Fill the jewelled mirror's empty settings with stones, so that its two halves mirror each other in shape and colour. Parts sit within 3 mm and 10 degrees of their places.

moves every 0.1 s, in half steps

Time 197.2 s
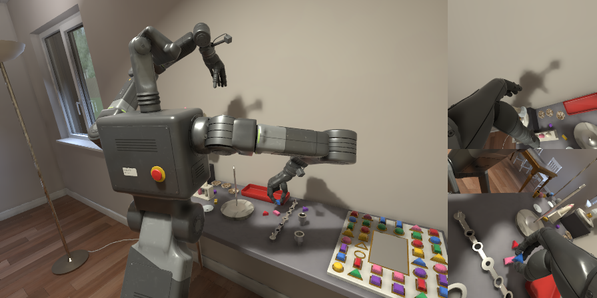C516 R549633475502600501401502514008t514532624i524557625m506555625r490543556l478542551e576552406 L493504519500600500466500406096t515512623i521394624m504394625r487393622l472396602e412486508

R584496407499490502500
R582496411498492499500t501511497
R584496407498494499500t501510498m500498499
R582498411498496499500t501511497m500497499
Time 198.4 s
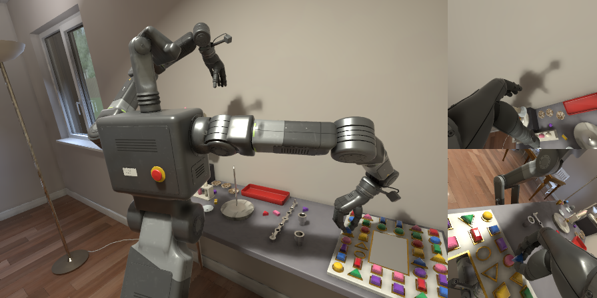C516 R598635422501600500400501508009t514532624i524557625m506555626r490543556l478542551e574542386 L493504519500600500466500406096t515512623i521394624m504394625r487393622l472396602e411486508

Ri498492497
R500498500
Rt501510497
hold
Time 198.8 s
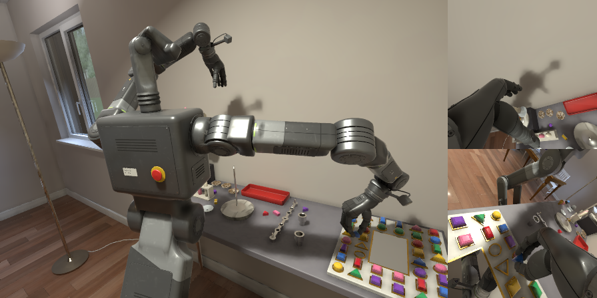C516 R601635419501600500400501508009t514532624i524557625m506555626r490543556l478542551e574543387 L493504519500600500466500406096t515512623i521394624m504394625r487393622l472396602e411486508

R497498501
R499500497
R512510486500502500500
R522518474500504500500
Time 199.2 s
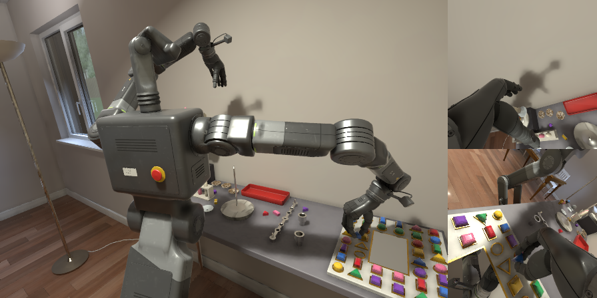C516 R603637418501600500400501508009t514532624i524557625m506555626r490543556l478542551e574543387 L493504519500600500466500406096t515512623i521394624m504394625r487393622l472396602e411486508

R520516477
R508506488
hold
hold
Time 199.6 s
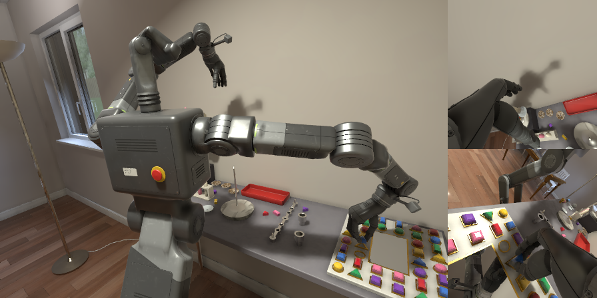C516 R605639415501600500400501509009t514532624i524557625m506555626r490543556l478542551e574546389 L493504519500600500466500406096t515512623i521394624m504394625r487393622l472396602e411486508

hold
R501500503500502500500
R504506505499506502500
R502512504
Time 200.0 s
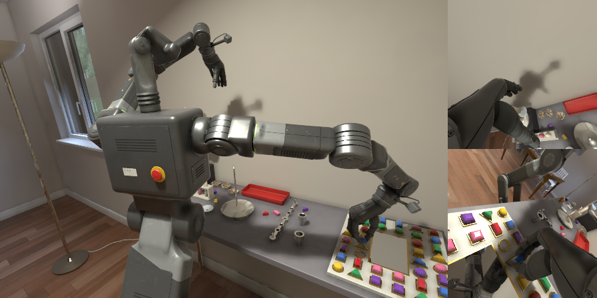C516 R606639416501600500401501511009t514532624i524557625m506555626r490543556l478542551e574547390 L493504519500600500466500406096t515512623i521394624m504394625r487393622l472396602e411486508

R501516503
R498516499
R498516499
R497510501
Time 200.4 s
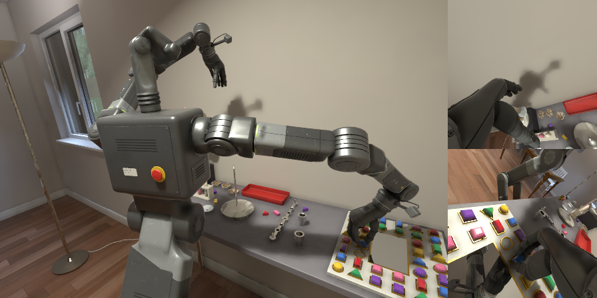C516 R606643416500600500401500512009t514532624i524557625m506555626r490543556l478542551e574549392 L493504519500600500466500406096t515512623i521394624m504394625r487393622l472396602e411486508

hold
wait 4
R497498501t501506499i499496499m500499500
R497500501t500501500i500499500m500499500
Rt500499500i500501500m500501500
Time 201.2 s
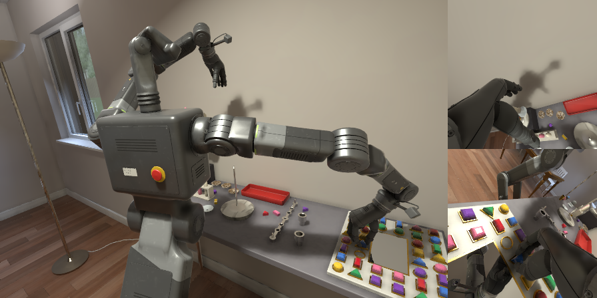C516 R606643416500600500401500512010t514531625i524557625m506555626r490543556l478542551e574550392 L493504519500600500466500406096t515512623i521394624m504394625r487393622l472396602e411486508

Rt500499500i500502500m500502500
Rt500499500i500503500m500503500
Rt500498499i500504500m500504500
Rt501494499i500509500m500512500r500499502l500499501
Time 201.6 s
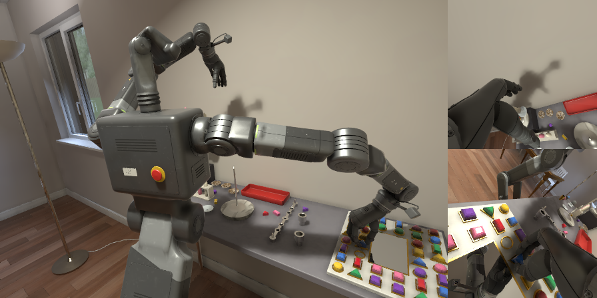C516 R606643416500600500401500512013t514530625i524559625m506557625r490543556l478542551e574550393 L493504519500600500466500406096t515512623i521394624m504394625r487393622l472396602e411486508

R497494501t501496500i500510500m500513500r500498506l500499503
R495474504t501499500i499509500m501512500r500499505l500499503
R493450510i500502500m501503500r500499503l501498506
R480440530i500498500m500498500r500500502
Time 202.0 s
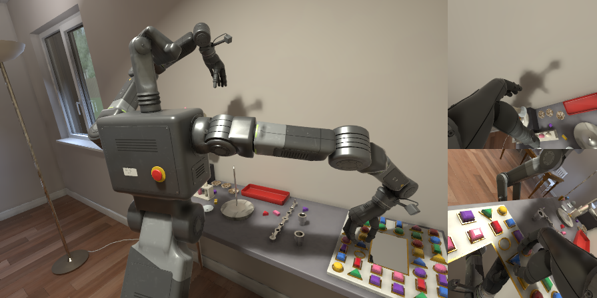C516 R605641416500600500401500512028t515526624i523569625m506570625r490541561l478540554e574547390 L493504519500600500466500406096t515512623i521394624m504394625r487393622l472396602e411486508

R466446554m500496500r500500502l500500503
R447460578r500500502l500500502
R437472590r500500502
R429480594r500500502l501500501
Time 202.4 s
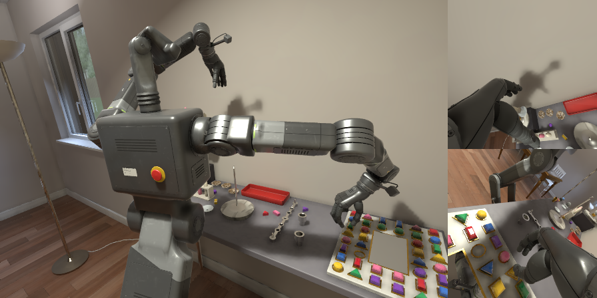C516 R597631430501600499401501512025t515527624i524567625m506566625r490541564l478539559e574542388 L493504519500600500466500406096t515512623i521394624m504394625r487393622l472396602e411486508

R426486595r500500502
R423490593502502501500
R420492590r500499501e508510527
R419494588502504501500
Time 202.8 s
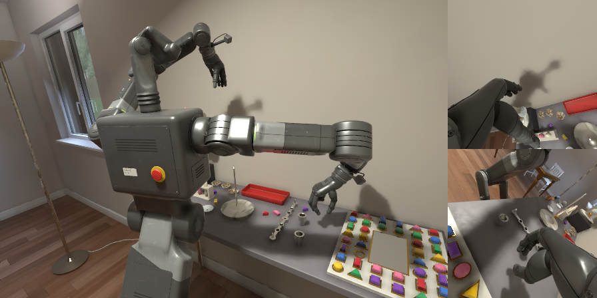C516 R582630448500600500401500513024t515527624i524566625m506566625r490541565l479539559e575544391 L493504519500600500466500406096t515512623i521394624m504394625r487393622l472396602e411486508

R418496589500504500500
R417498587500506500500
R416498588502506501500
R417498587502506501500
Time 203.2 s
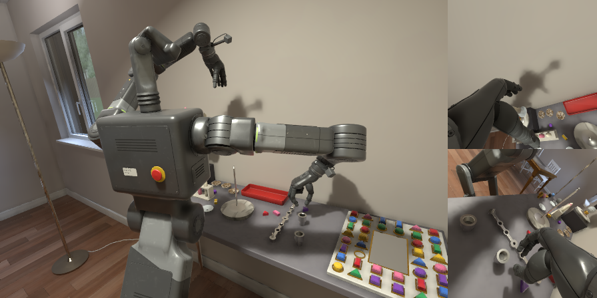C516 R567629465500600500401500516024t515527624i524566625m506566625r490540566l479539559e576548398 L493504519500600500466500406096t515512623i521394624m504394625r487393622l472396602e411486508

R416500585500506500500
R414500584500508500500
R411500585500508500500e497524565
R412500583503508499500e495522569
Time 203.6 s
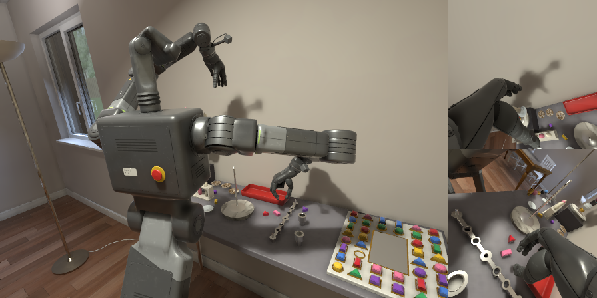C516 R550630482500600499402500520024t515527624i524566625m506566625r490540566l479539559e576553410 L493504519500600500466500406096t515512623i521394624m504394625r487393622l472396602e411486508

R412500583503510499500e492520569
R413502582502510501500e488522571
R412502580500510500500
R410502579500510500500
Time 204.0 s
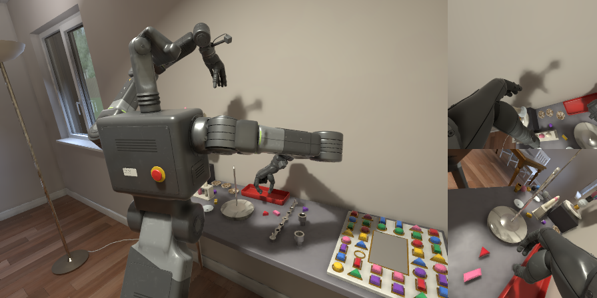C516 R536631496500600500403500526024t515527624i524566625m506566625r490540566l479539559e573557425 L493504519500600500466500406096t515512623i521394624m504394625r487393622l472396602e412486507

R410502579501512498500
R410502577503512499500
R408504575503514499500
R406504574502514501500e461512580
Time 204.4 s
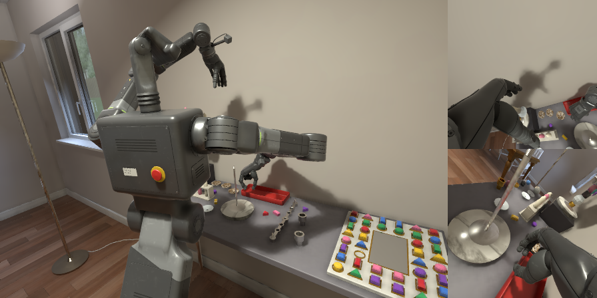C516 R519632512500600500406500533024t515527624i524566625m506566625r490540566l479539559e567562440 L493504519500600500466500406096t515512623i521394624m504394625r487393622l472396602e412486507

R405506573500514500500
R404506570501514498500
R402508566501514498500
R399510564503516499500
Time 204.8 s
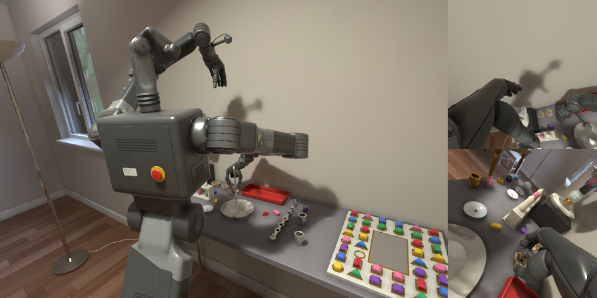C516 R498634528501600499410501543024t515527624i524566625m506566625r490540566l479539559e557564456 L493504519500600500466500406096t515512623i521394624m504394625r487393622l472396602e412486507

R398512559502516501500e434510569
R398518551502516501500e432508565
R399522545503516499500
R417534531501514498500
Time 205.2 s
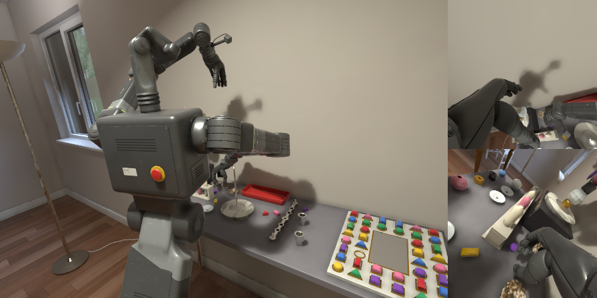C516 R478637539500600500415500553024t515527624i524566625m506566625r490540566l479539559e544566469 L493504519500600500466500406096t515512623i521394624m504394625r487393622l472396602e412486507

R443534517500512500500
R471524507
hold
hold
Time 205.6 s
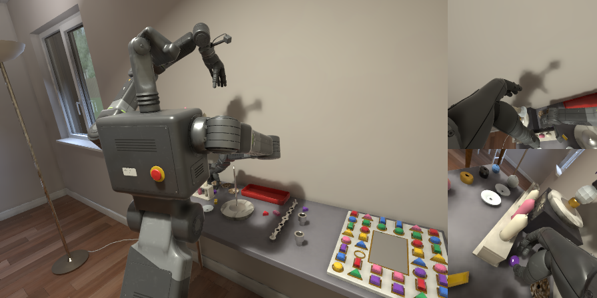C516 R471642541500600499418500557024t515527624i524566625m506566625r490540566l479539559e537569472 L493504519500600500466500406096t515512623i521394624m504394625r487393622l472396602e412486507

hold
hold
hold
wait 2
R499500497
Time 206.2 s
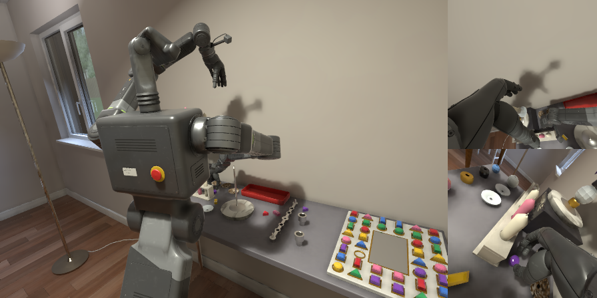C516 R471642541500600500418500557024t515527624i524566625m506566625r490540566l479539559e538569472 L493504519500600500466500406096t515512623i521394624m504394625r487393622l472396602e412486507

hold
hold
hold
R498508499501504498500t500496500i500504500m500504500
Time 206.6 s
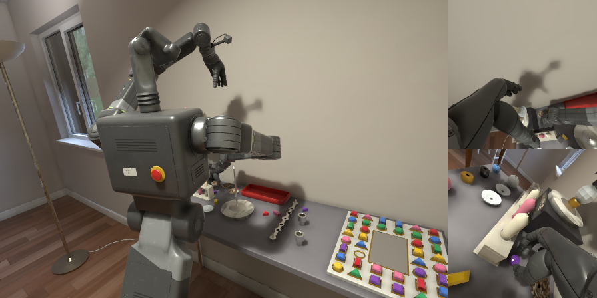C516 R471643541500600500418500557024t515527624i524566625m506566625r490540566l479539559e538569472 L493504519500600500466500406096t515512623i521394624m504394625r487393622l472396602e412486507

R499518497501506498500i500505500m500505500
R498522496t500496500
R499518497
hold
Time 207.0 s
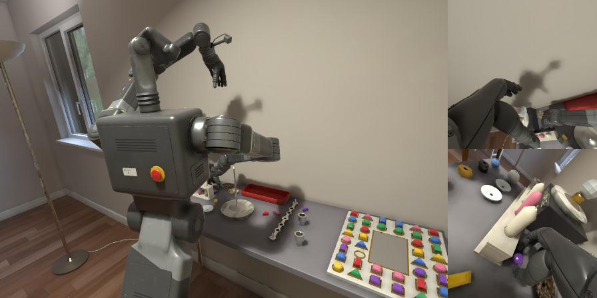C516 R471647541501600500419501559034t515523624i524571625m506571625r490540566l479539559e537571471 L493504519500600500466500406096t515512623i521394624m504394625r487393622l472396602e412486507

R498502499
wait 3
R498500499502500501500t500505500i500496500m500496500
R498502499
Rm500496500
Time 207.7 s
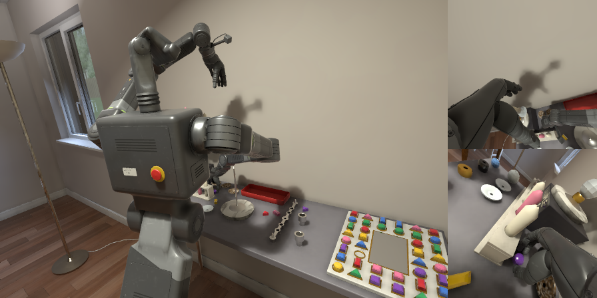C516 R471647541500600501419500559030t515525624i524569625m506569625r490540566l479539559e537572471 L493504519500600500466500406096t515512623i521394624m504394625r487393622l472396602e412486507

Rt500503500i500497500m500496500
Rt500503500i500497500m500496500
Rt500503500i500497500m500496500
Rt500503500i500497500m500495500
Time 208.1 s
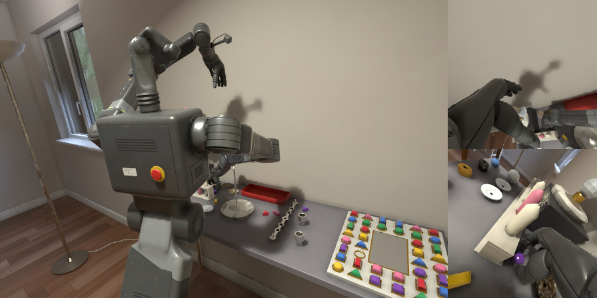C516 R471647541500600501419500559021t515528624i524565625m506564625r490540566l479539559e537572471 L493504519500600500466500406096t515512623i521394624m504394625r487393622l472396602e412486507

Rt500499500i500496500m500501500
Rt500501500i500501500m500499500
R499496497t501507498i499499499m500497498r500500499
R507480497t501512497i499497499m500494498r500500497l500500497
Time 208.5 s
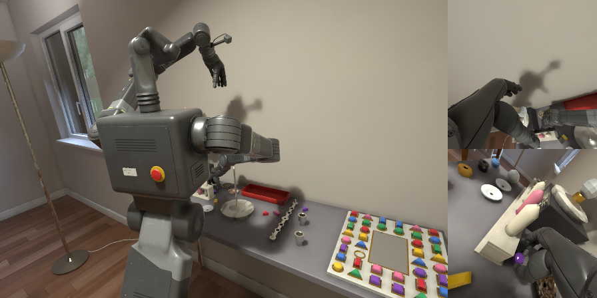C516 R471647541500600501419500559020t515529624i524565625m506563625r490540565l479539559e537572471 L493504519500600500466500406096t515512623i521394624m504394625r487393622l472396602e412486507

R518460495500498500500t501509498m500496498l501500497
R546452490500492500500t500509498m500495498r500500497
R576456481500488500500r500500497l501501498e555470472
R598464470500486500500i499496499l500500498
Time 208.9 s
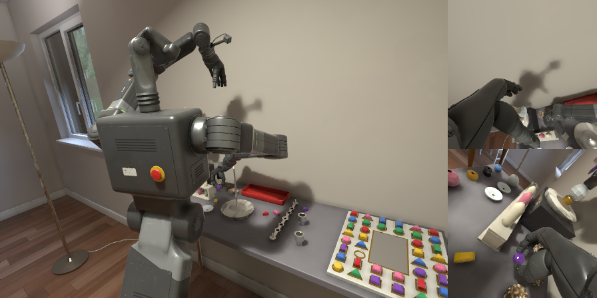C516 R481639539500600501416500555019t515530624i524564625m507563625r490540561l479540555e544568468 L493504519500600500466500406096t515512623i521394624m504394625r487393622l472396602e412486507

R605468460500484500500r500500497l500500498
R602476449500484500500t501511497i499495499m499494498r500501497l500500498
R599480439498484499500t501512497l500501498
R595484431498484499500t501513496i500494498r500501498l500501498
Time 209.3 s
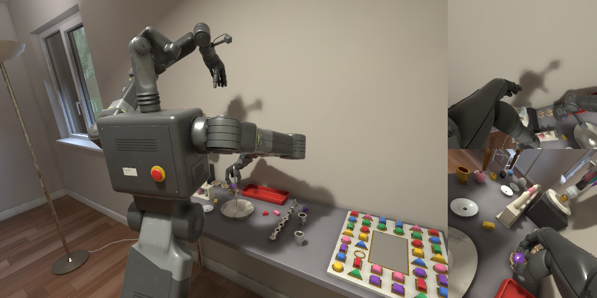C516 R502635528500600501411500546018t515530624i523564625m506563625r490541558l478540553e557565456 L493504519500600500466500406096t515512623i521394624m504394625r487393622l472396602e412486507

R589486425497484501500i500493498m500493497r500501498l500501498e553484425
R587490418499486502500e551482421
R582490415500486500500r500501499l500501499
R578494413498488499500
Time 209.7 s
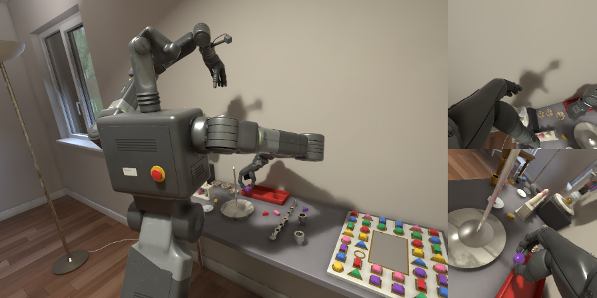C516 R519633513500600501407499537018t515530624i524564625m506563625r490542556l478542551e567562440 L493504519500600500466500406096t515512623i521394624m504394625r487393622l472396602e412486507

R578492410498488499500
R576496406498488499500m500493498r499501499
R573496407500488500500
R571496406500490500500
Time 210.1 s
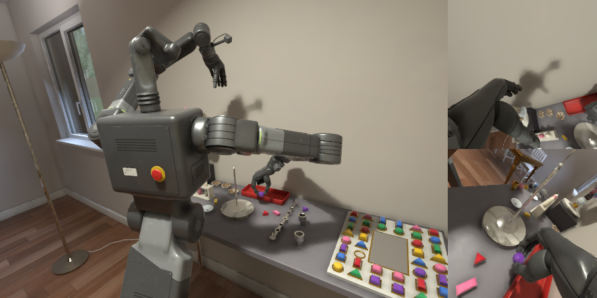C516 R534632495500600501404499529018t515530624i524564625m507563625r490542556l478542551e573558422 L493504519500600500466500406096t515512623i521394624m504394625r487393622l472396602e412486507

R571496406498492499500t500512497i499495499r500501500e516468419
R569496404498492499500t500509498i499496499m499495498e512464426
R568498403497492501500
R567498401499494502500t500510498
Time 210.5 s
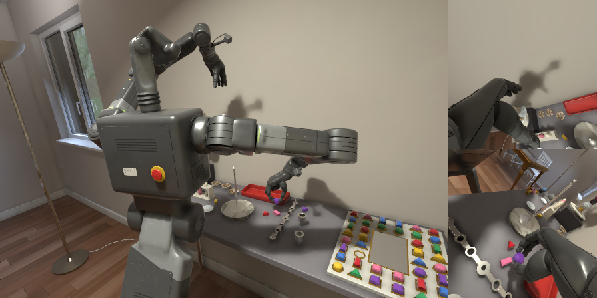C516 R548632476500600501403499524018t515530624i524564625m506563625r490543556l478542551e576552407 L493504519500600500466500406096t515512623i521394624m504394625r487393622l472396602e412486508

R568500403500496500500m500495498
R568500403498496499500
R568500403
R566498402
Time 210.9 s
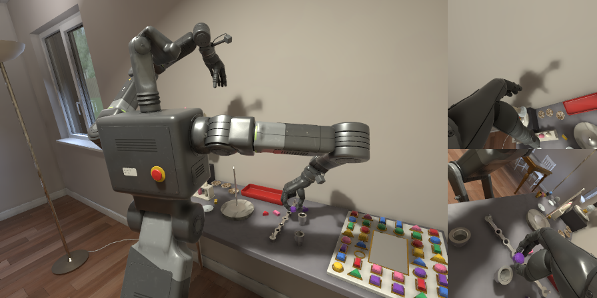C516 R561633457500600500402500522018t515530624i524564625m506563625r490543556l478542551e575545393 L493504519500600500466500406096t515512623i521394624m504394625r487393622l472396602e411486508

R567500401500500500500
R566500402
R569500402500502500500
R568502403498504499500
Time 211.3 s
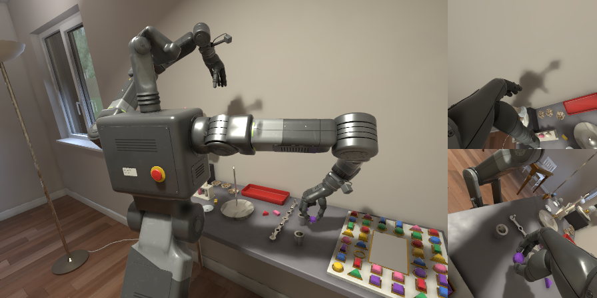C516 R575633438499600501403499523018t515530624i524564625m506563625r490543556l478542551e573539383 L493504519500600500466500406096t515512623i521394624m504394625r487393622l472396602e411486508

R569504402498506499500
R567504405498508499500
R567504405500510500500
R567508408500510500500
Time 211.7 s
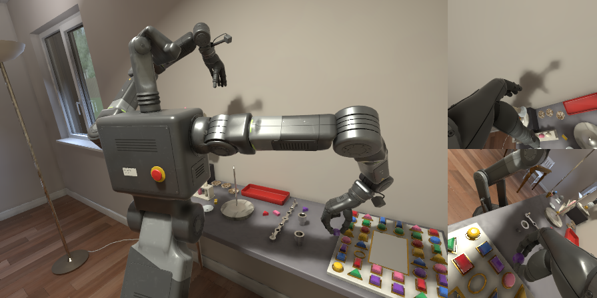C516 R588634419499600501404499528018t515530624i524564625m506563625r490543556l478542551e571535379 L493504519500600500466500406096t515512623i521394624m504394625r487393622l472396602e411486508

R565512411498512499500
R557518427498510499500
R540518448498510499500
R521514473t501511497i499495499m500494498
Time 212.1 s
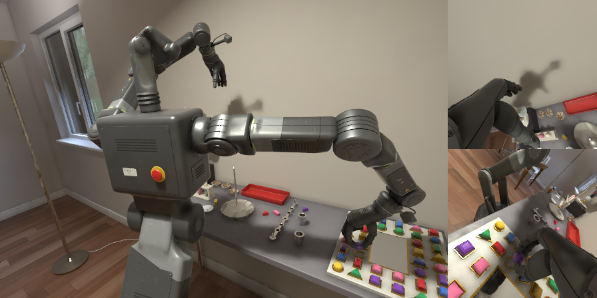C516 R599638406500600500406499535018t515530624i524564625m506563625r490543556l478542551e572537380 L493504519500600500466500406096t515512623i521394624m504394625r487393622l472396602e411486508

R508504488
hold
hold
Rt501509497m500495498
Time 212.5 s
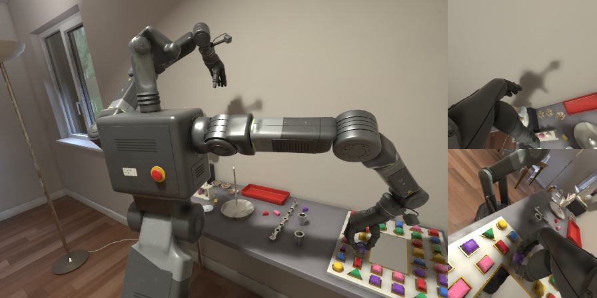C516 R599638405500600500406500535018t515530624i524564625m506563625r490543556l478542551e572537381 L493504519500600500466500406096t515512623i521394624m504394625r487393622l472396602e411486508

hold
R498498503
R497498505
hold
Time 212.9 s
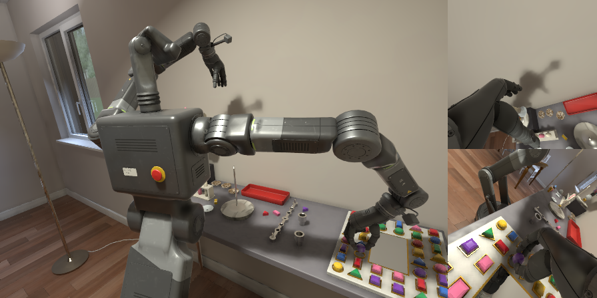C516 R599638406500600500406500535019t515530624i524564625m506563625r490543556l478542551e572537381 L493504519500600500466500406096t515512623i521394624m504394625r487393622l472396602e411486508

hold
hold
R499510502500506500500
R499520502500510500500
R499526502500508500500
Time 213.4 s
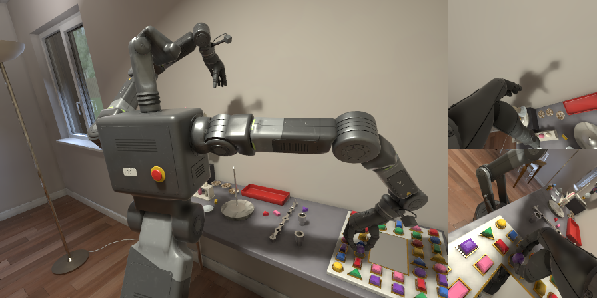C516 R599640406500600500408500538019t515530624i524564625m506563625r490543556l478542551e572539382 L493504519500600500466500406096t515512623i521394624m504394625r487393622l472396602e411486508

R500520500
R497512501
hold
hold
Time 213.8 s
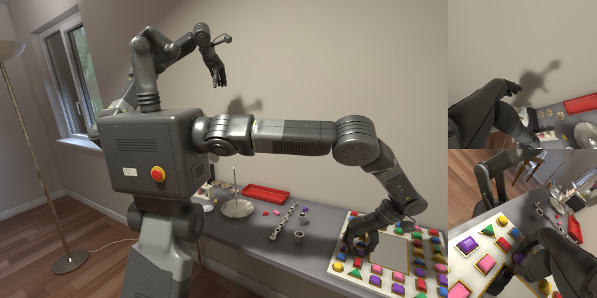C516 R599643406500600500408500540018t515529624i524563625m506563625r490543556l478542551e573541383 L493504519500600500466500406096t515512623i521394624m504394625r487393622l472396602e411486508

hold
Ri499496499
Rt501505499i500498499m500498499
R499500502t500499500i501500500m500501500
Ri500501500
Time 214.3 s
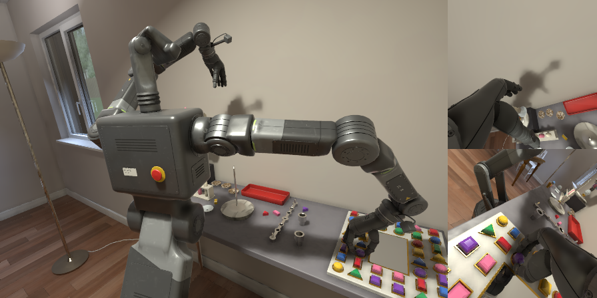C516 R599644406500600500408500540021t515528624i524564625m506563625r490543556l478542551e573541383 L493504519500600500466500406096t515512623i521394624m504394625r487393622l472396602e411486508

Rt500499500i500502500m500502500
Rt500498500i499503500m500503500
Rt500497500i500504500m500504501
Rt500496500i500504500m500507501r500500503l500500502
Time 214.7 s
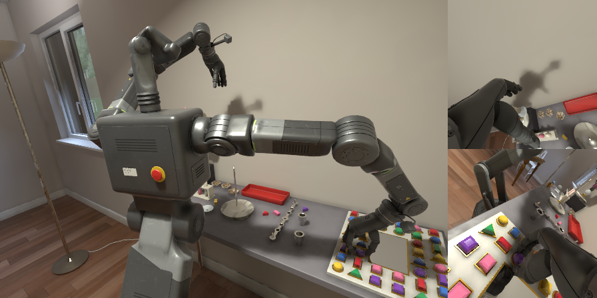C516 R599644406500600500408500540026t515525624i524568625m506565624r490543556l478542551e573541383 L493504519500600500466500406096t515512623i521394624m504394625r487393622l472396602e411486508

R497494501500502500500t500498500m500508501r500497506l501498505
R497474501t500499500m500508501r500499504l500499503
R497448498498506499500m500502500r500498505l501498505
R497426493499516497500m500499500r500499505
